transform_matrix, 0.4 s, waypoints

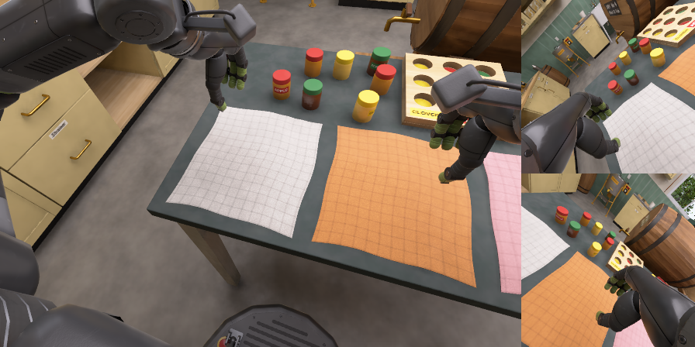R 425 -126 140, -1 -1 -100, 99 11 -1, 44, tips 15 17 124, 21 76 125, 4 77 125, -12 78 122, -28 80 109. L 464 217 144, 0 0 -100, -100 6 0, 44, tips 15 -17 124, 21 -77 125, 4 -77 125, -12 -78 122, -28 -80 109. Base. Head 20 48. Camera 143 27 437, 50 23 -83, 34 -94 -5
right matrix: -0.105 0.994 -0.007 0.425 0.994 0.105 -0.009 -0.126 -0.009 -0.008 -1.000 0.140; gripper: 0.044; thumb: 0.015 0.017 0.124; index: 0.021 0.076 0.125; middle: 0.004 0.077 0.125; ring: -0.012 0.078 0.122; little: -0.028 0.080 0.109
left matrix: -0.063 -0.998 0.004 0.464 -0.998 0.063 0.001 0.217 -0.001 -0.004 -1.000 0.144; gripper: 0.044; thumb: 0.015 -0.017 0.124; index: 0.021 -0.077 0.125; middle: 0.004 -0.077 0.125; ring: -0.012 -0.078 0.122; little: -0.028 -0.080 0.109
base: 0.000 0.000 0.000
head: 0.348 0.838

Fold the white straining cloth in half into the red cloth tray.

right matrix: -0.148 0.989 -0.005 0.436 0.989 0.148 -0.002 -0.043 -0.002 -0.005 -1.000 0.135; gripper: 0.045; index: 0.021 0.077 0.125; little: -0.028 0.081 0.109
left matrix: -0.086 -0.996 0.003 0.444 -0.996 0.086 -0.001 0.252 0.001 -0.004 -1.000 0.123; gripper: 0.046; thumb: 0.015 -0.016 0.124; middle: 0.004 -0.076 0.125
head: 0.346 0.839
